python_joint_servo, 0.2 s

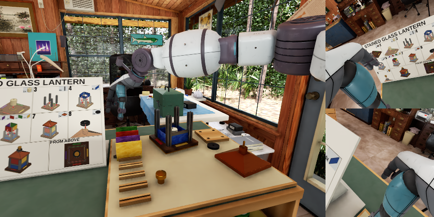R joints -34 141 67 73 104 -45 33, 979 -195 120, -2 31 -95, 100 8 0, 69, tips 21 -3 153, 21 118 154, 9 54 93. L joints 143 45 -69 104 78 -99 55, 740 171 348, 0 0 -100, -100 0 0, 119, tips 22 14 152, 30 -130 154, 6 -130 154. Torso joints 285. Base. Camera 319 20 311, 79 -55 -26, -57 -82 0
right.servo_j([-0.601, 2.461, 1.176, 1.278, 1.816, -0.779, 0.584])
right.gripper.move(0.069)
right.move_thumb(0.021, -0.003, 0.153)
right.move_index(0.021, 0.118, 0.154)
right.move_middle(0.009, 0.054, 0.093)
left.servo_j([2.495, 0.792, -1.206, 1.810, 1.358, -1.734, 0.956])
left.gripper.move(0.119)
left.move_thumb(0.022, 0.014, 0.152)
left.move_index(0.030, -0.130, 0.154)
left.move_middle(0.006, -0.130, 0.154)
torso.move(0.285)
base.move(0.000, 0.000, 0.000)

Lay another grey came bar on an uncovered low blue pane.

right.servo_j([-0.668, 2.479, 1.214, 1.216, 1.858, -0.714, 0.511])
right.gripper.move(0.068)
right.move_middle(0.009, 0.054, 0.092)
left.servo_j([2.495, 0.792, -1.205, 1.811, 1.360, -1.735, 0.956])
